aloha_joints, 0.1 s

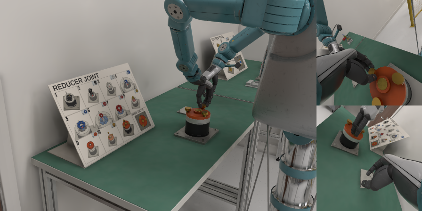R joints 85 22 -134 57 -12 33 91, 528 -146 104, 0 0 -100, 25 97 0, 10, tips 16 29 124, 15 65 126, 7 43 74. L joints 98 8 -146 85 11 14 77, 421 22 121, 1 0 -100, -3 100 0, 16, tips 15 -31 124, 25 -62 125, 7 -62 125. Torso joints 469. Base. Camera -364 1022 589, 68 -64 -36, -68 -73 3
[1.709, 0.147, -2.556, 1.485, 0.198, 0.238, 1.337, 0.17, 0.015, -0.031, 0.124, 0.025, -0.062, 0.125, 0.007, -0.062, 0.125, 1.489, 0.377, -2.343, 1.000, -0.214, 0.571, 1.590, 0.11, 0.016, 0.029, 0.124, 0.015, 0.065, 0.126, 0.007, 0.043, 0.074, 0.469, 0.000, 0.000, 0.000]

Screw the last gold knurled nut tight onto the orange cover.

[1.698, 0.126, -2.561, 1.417, 0.140, 0.362, 1.301, 0.01, 0.016, -0.043, 0.120, 0.023, -0.056, 0.123, 0.006, -0.058, 0.123, 1.490, 0.378, -2.343, 1.002, -0.214, 0.570, 1.590, 0.11, 0.016, 0.028, 0.124, 0.015, 0.065, 0.125, 0.007, 0.043, 0.074, 0.469, 0.000, 0.000, 0.000]
